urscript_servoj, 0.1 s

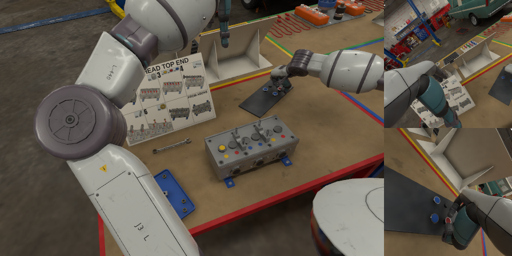R joints 132 55 -102 88 61 -61 35, 901 -409 19, 1 -28 -96, 100 6 -1, 7, tips 24 38 133, 26 76 135, 9 54 87. L joints 157 22 -87 79 86 -91 57, 804 -16 438, 0 0 -100, -100 0 0, 119, tips 22 14 152, 30 -130 154, 6 -130 154. Torso joints 322. Base. Camera 169 248 752, 66 -16 -73, -32 -94 -9
servoj([2.2987, 0.9541, -1.7794, 1.5377, 1.0575, -1.0661, 0.6044]) # right
rq_move(240) # right
set_thumb([0.024, 0.038, 0.133]) # right
set_index([0.026, 0.076, 0.135]) # right
set_middle([0.009, 0.054, 0.087]) # right
servoj([2.7351, 0.3814, -1.5123, 1.3820, 1.4943, -1.5864, 0.9978]) # left
rq_move(0) # left
set_thumb([0.022, 0.014, 0.152]) # left
set_index([0.030, -0.130, 0.154]) # left
set_middle([0.006, -0.130, 0.154]) # left
set_torso([0.322])
set_base([0.000, 0.000, 0.0000])

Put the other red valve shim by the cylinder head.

servoj([2.3144, 0.9540, -1.7642, 1.5445, 1.0704, -1.0929, 0.5938]) # right
rq_move(255) # right
set_thumb([0.024, 0.042, 0.132]) # right
set_index([0.026, 0.073, 0.134]) # right
set_middle([0.009, 0.054, 0.083]) # right
servoj([2.7354, 0.3822, -1.5121, 1.3831, 1.4944, -1.5865, 0.9982]) # left
set_base([0.000, 0.000, -0.0002])
